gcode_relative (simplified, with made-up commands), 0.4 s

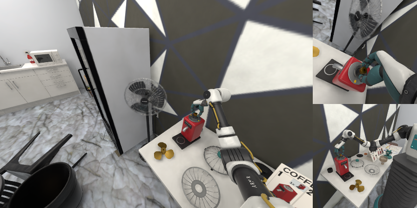R 569 -436 252, 0 0 -100, 95 30 0, 29, tips 15 25 125, 23 69 125, 7 69 125, -10 40 66, -21 40 59. Base. Camera 82 -27 726, 80 -20 -57, -24 -97 0

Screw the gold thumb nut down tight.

G91 G1 X1.7 Y-1.5 Z-0.4 A-0.1 B-0.1 C32.0 S29.5
